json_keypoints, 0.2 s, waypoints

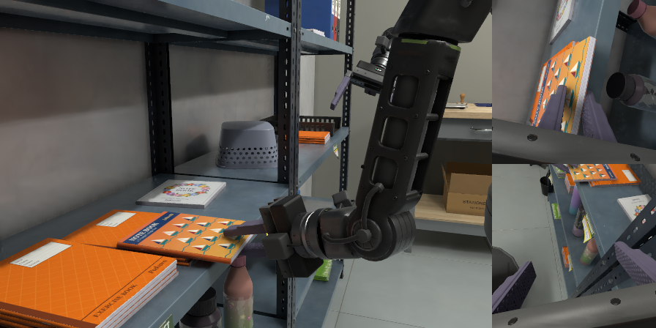R 452 -239 187, 28 68 -67, 94 -6 34, 110. L 589 235 16, 88 -36 -32, -34 -1 -94, 23. Camera 342 850 291, 34 -92 -21, -94 -35 -1
{"right": {"points": [417.7, -321.3, 267.9, 390.6, -235.9, 165.0, 512.8, -243.1, 209.0]}, "left": {"points": [483.2, 278.3, 53.7, 581.3, 234.7, -4.2, 596.0, 235.3, 36.0]}}

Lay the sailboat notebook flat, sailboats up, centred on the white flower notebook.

{"right": {"points": [417.3, -321.0, 268.0, 390.3, -235.5, 165.1, 512.4, -242.8, 209.1]}, "left": {"points": [483.2, 277.6, 58.0, 585.2, 234.7, 10.5, 592.1, 235.1, 29.3]}}
